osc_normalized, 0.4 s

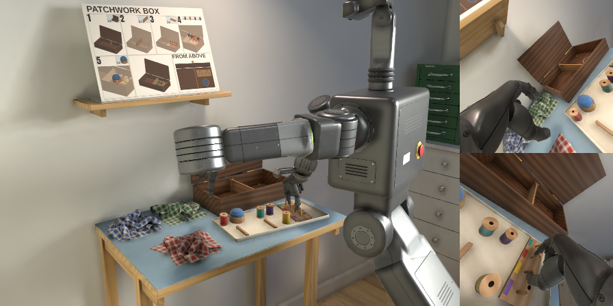R 326 -121 41, -7 -12 -99, 86 -51 0, 25, tips 15 19 124, 15 74 125, 6 44 66, -9 40 59, -21 40 53. L 462 177 171, 26 -22 -94, -73 60 -34, 73, tips 15 -2 125, 24 -90 126, 6 -91 125, -10 -40 66, -21 -39 60. Base. Camera -393 1082 604, 62 -74 -26, -77 -64 -2

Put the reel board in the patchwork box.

[0.001, 0.000, 0.050, 0.000, 0.000, 0.000, 0.80, 0.003, 0.011, -0.001, 0.004, -0.013, -0.002, 0.000, 0.006, 0.001, -0.006, 0.006, 0.000, -0.003, 0.001, 0.006, 0.000, 0.000, 0.000, 0.000, 0.000, 0.000, -0.53, 0.000, 0.000, 0.000, 0.000, 0.000, 0.000, 0.000, 0.000, 0.000, 0.000, 0.000, 0.000, 0.000, 0.000, 0.000, 0.000, 0.000, 0.000]
